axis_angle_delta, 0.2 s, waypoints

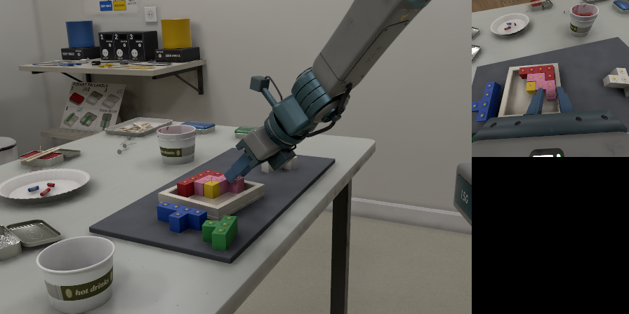R 568 -70 57, 62 -39 -68, -53 -85 0, 27. Camera 491 782 344, 9 -95 -29, -100 -8 -3

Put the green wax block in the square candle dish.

position: -0.1 2.3 3.5; rotation: 0.24 -0.88 0.40 0.1
